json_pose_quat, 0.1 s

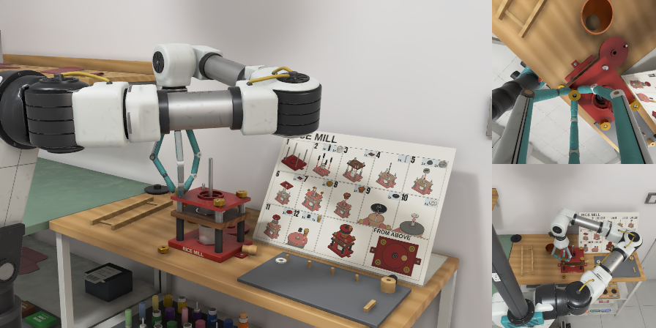R 387 -172 141, 2 -4 -100, 25 -97 5, 19, tips 0 -14 198, 14 7 198, -15 9 198. Base. Camera -531 -906 471, 83 50 -22, 52 -85 2
{"arm": {"position": [0.387, -0.172, 0.141], "rotation": [0.022, 0.992, 0.125, 0.008], "gripper": 0.019, "thumb": [0.000, -0.014, 0.198], "index": [0.014, 0.007, 0.198], "middle": [-0.015, 0.009, 0.198]}, "base": [0.000, 0.000, 0.000]}

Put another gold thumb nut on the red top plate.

{"arm": {"position": [0.387, -0.173, 0.141], "rotation": [0.016, 0.979, -0.205, 0.016], "gripper": 0.004, "thumb": [-0.001, -0.005, 0.195], "index": [-0.007, 0.002, 0.190], "middle": [0.006, -0.002, 0.190]}}
